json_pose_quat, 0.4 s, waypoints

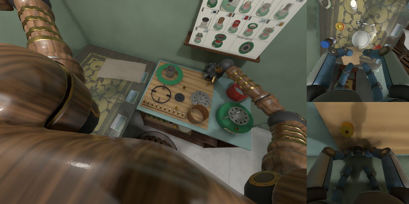R 888 -233 809, 55 0 -84, 59 71 38, 62, tips 0 -41 179, 41 0 179, 0 41 179, -41 0 179. L -7 733 1210, 0 0 -100, 88 -47 0, 50, tips 0 35 179, 35 0 178, 0 -35 178, -34 0 178. Base. Camera 92 24 1556, 39 16 -91, 37 -93 0
{"right": {"position": [0.888, -0.233, 0.809], "rotation": [0.263, 0.363, 0.887, 0.109], "gripper": 0.062, "thumb": [0.000, -0.041, 0.179], "index": [0.041, 0.000, 0.179], "middle": [0.000, 0.041, 0.179], "ring": [-0.041, 0.000, 0.179]}, "left": {"position": [-0.007, 0.733, 1.210], "rotation": [0.000, 0.856, 0.517, 0.000], "gripper": 0.050, "thumb": [0.000, 0.035, 0.179], "index": [0.035, 0.000, 0.178], "middle": [0.000, -0.035, 0.178], "ring": [-0.034, 0.000, 0.178]}, "base": [0.000, 0.000, 0.000]}

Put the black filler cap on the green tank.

{"right": {"position": [0.887, -0.234, 0.803], "rotation": [0.258, 0.361, 0.890, 0.107], "gripper": 0.061, "thumb": [0.000, -0.039, 0.179], "index": [0.039, 0.000, 0.179], "middle": [0.000, 0.039, 0.179], "ring": [-0.039, 0.000, 0.179]}, "left": {"position": [-0.008, 0.733, 1.211], "rotation": [-0.001, 0.859, 0.513, 0.002], "gripper": 0.051, "index": [0.035, 0.000, 0.179], "middle": [0.000, -0.035, 0.179], "ring": [-0.035, 0.000, 0.179]}, "base": [0.000, 0.000, 0.001]}
